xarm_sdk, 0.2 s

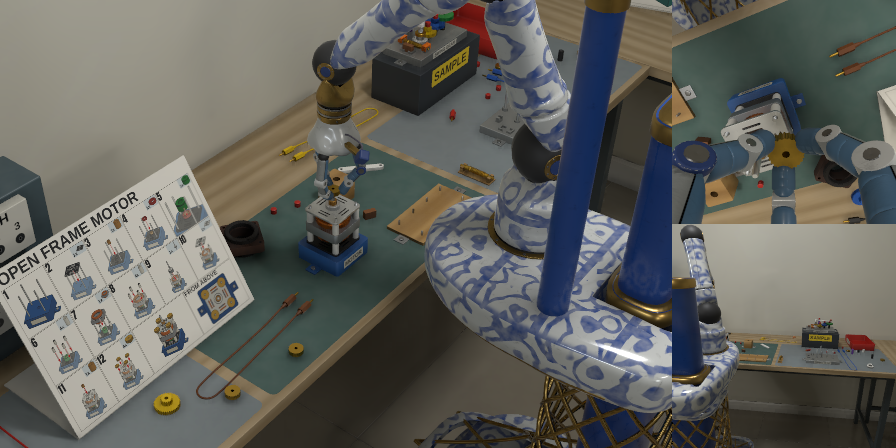R 389 149 202, 0 1 -100, 76 65 1, 18, tips 0 -16 146, 16 9 146, -15 8 146. Base. Camera -522 1297 1257, 49 -62 -61, -79 -62 0
arm.set_servo_cartesian([388.8, 148.9, 202.3, 179.5, -0.6, 130.5])
arm.set_gripper_position(107)
arm.move_thumb(0.0, -15.9, 146.4)
arm.move_index(15.7, 9.1, 146.3)
arm.move_middle(-14.8, 8.2, 146.0)
base.move(0.0, 0.0, 0.0)

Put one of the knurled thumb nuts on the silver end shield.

arm.set_servo_cartesian([424.6, 109.2, 213.5, 179.6, -0.1, 137.2])
arm.set_gripper_position(20)
arm.move_thumb(0.0, -4.5, 140.1)
arm.move_index(-0.9, -0.7, 136.7)
arm.move_middle(1.1, -0.2, 137.1)
